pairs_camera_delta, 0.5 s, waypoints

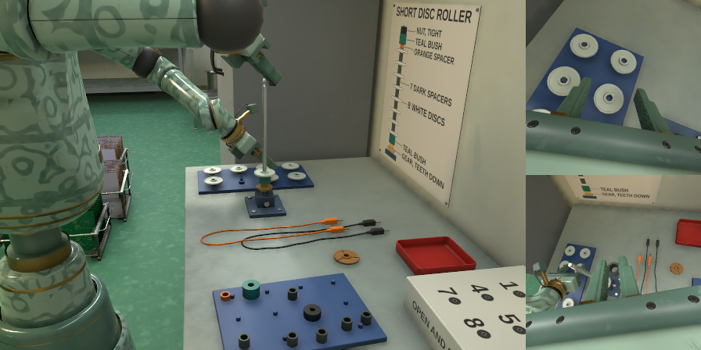R 19 -209 954, 62 51 60, 53 30 -79, 16. L 15 -36 1259, 68 55 48, 34 34 -88, 63. Base. Camera 501, 0 -93 -37

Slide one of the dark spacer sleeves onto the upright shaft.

R: position x=-17 y=-36 z=+59 rotation rx=+0.6 ry=-3.7 rz=-1.8 grip=-4 | L: position x=+0 y=+1 z=+2 rotation rx=+0.1 ry=+0.1 rz=+0.0 | base forward=+0 left=+0 turn_left=+0.0
